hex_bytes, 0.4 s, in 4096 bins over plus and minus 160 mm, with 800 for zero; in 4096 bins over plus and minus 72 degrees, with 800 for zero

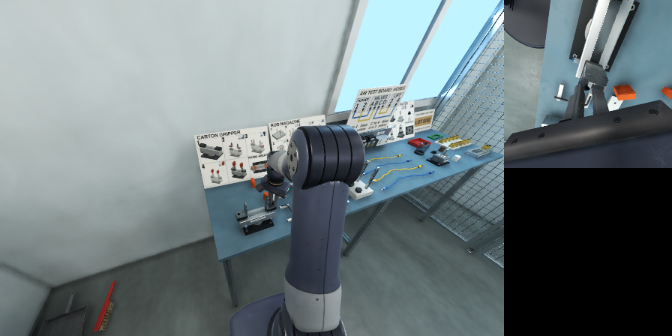R 95 580 491, 0 100 -1, -82 1 57, 15. Base. Camera 1550, 0 62 78, 100 0 0

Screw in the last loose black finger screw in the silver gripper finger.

8048018088017F2AC3FFF800800800
